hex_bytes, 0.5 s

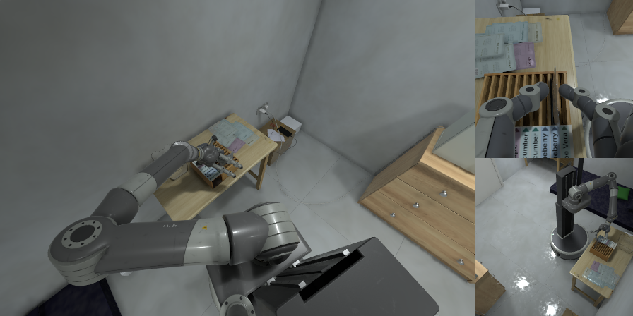R -75 745 544, 53 69 48, 64 5 -77, 14, tips 0 -20 176, 30 125 157, 0 17 178, -30 124 157. Base. Head -28 55. Camera 933, 0 82 57, 100 0 0

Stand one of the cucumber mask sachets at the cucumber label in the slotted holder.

9317EB6E4800800800E89800800800800800800800800800800800800800800800800800
